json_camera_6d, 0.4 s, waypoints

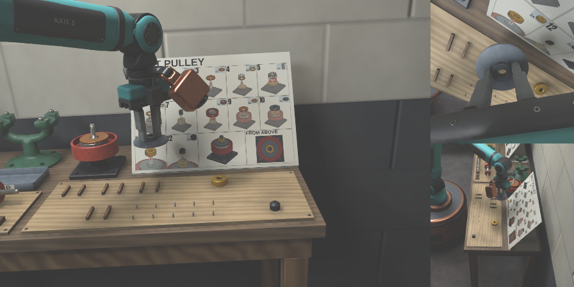R -150 -22 915, 6 93 36, 70 -29 65, 29. Camera 418, -5 -93 -36
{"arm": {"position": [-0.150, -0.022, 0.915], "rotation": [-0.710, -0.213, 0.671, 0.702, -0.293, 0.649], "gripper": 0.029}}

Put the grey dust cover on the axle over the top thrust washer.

{"arm": {"position": [-0.301, -0.075, 0.984], "rotation": [-0.704, -0.222, 0.675, 0.709, -0.287, 0.644], "gripper": 0.000}}
